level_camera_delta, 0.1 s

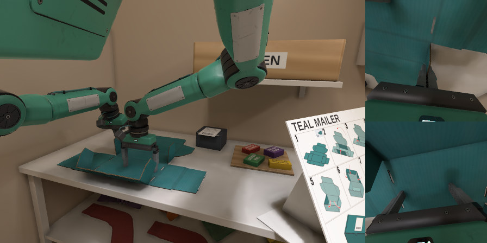R -148 362 720, 0 100 0, -95 0 32, 109. L -259 326 882, 17 95 27, -94 8 32, 2. Base. Camera 377, 0 26 97, 100 -2 0

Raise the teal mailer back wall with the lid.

R502514499500500500501 L496488487500500502501 B500500500
